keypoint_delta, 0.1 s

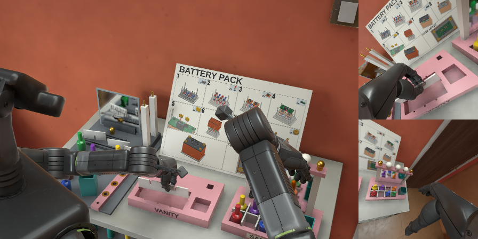R 203 697 710, 0 100 -1, 85 0 53, 96, tips 15 -12 123, 21 106 124, 4 106 125, -13 107 122, -28 104 102. L -37 963 969, 5 100 4, -36 6 -93, 0, tips 15 -40 124, 24 -54 125, 6 -54 125, -10 -42 56, -22 -42 51. Camera 1039, 0 59 80, 100 1 0

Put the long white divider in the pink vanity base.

R500500500 L503504498494500507494499507t501488496i499507498m500505497r500501501l500500500
